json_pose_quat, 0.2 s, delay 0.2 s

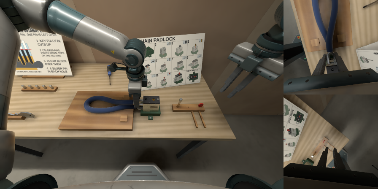R 410 -338 202, 0 0 -100, -87 -49 0, 22. L 450 23 83, 0 0 -100, 100 -3 0, 36. Base. Head 0 50. Camera 132 -2 519, 64 0 -77, 0 -100 0
{"right": {"position": [0.410, -0.338, 0.202], "rotation": [0.001, -0.862, 0.507, -0.001], "gripper": 0.022}, "left": {"position": [0.450, 0.023, 0.083], "rotation": [0.001, 0.716, 0.698, 0.002], "gripper": 0.036}, "base": [0.000, 0.000, 0.000], "head": [0.000, 0.873]}

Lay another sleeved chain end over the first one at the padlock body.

{"left": {"position": [0.450, 0.012, 0.083], "rotation": [0.005, 0.716, 0.698, -0.002], "gripper": 0.000}}
